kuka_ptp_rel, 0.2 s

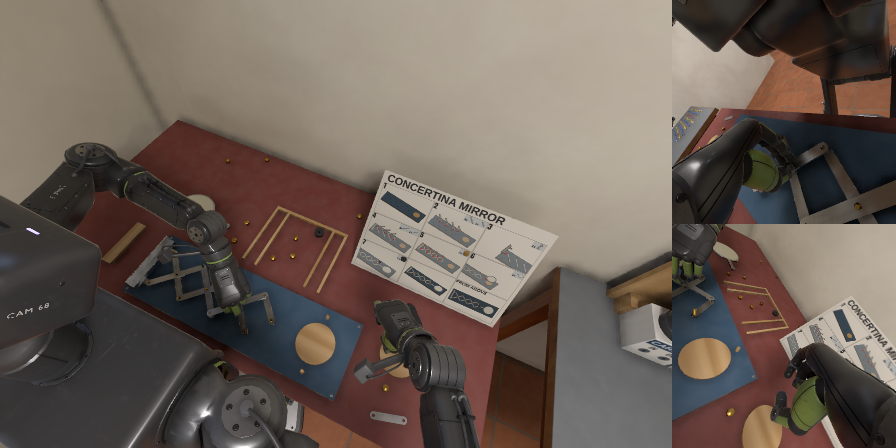R joints 69 114 -78 135 103 -44 -20, 290 -355 159, 0 1 -100, 81 58 1, 10, tips 18 29 106, 18 65 108, 6 43 74, -10 40 66, -21 39 60. L joints 76 32 -101 123 98 -52 -50, 226 3 50, -1 -4 -100, 67 75 -4, 1, tips 15 -38 124, 23 -52 125, 6 -55 125, -11 -42 56, -22 -42 51. Torso joints 456. Base. Camera 77 -300 838, 52 18 -84, 41 -91 6

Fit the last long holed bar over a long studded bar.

R: GRIP(10.4)
L: PTP_REL {A1 -0.30, A2 -0.06, A3 -0.15, A4 -0.31, A5 -0.19, A6 0.10, A7 -0.28}
L: GRIP(0.0)
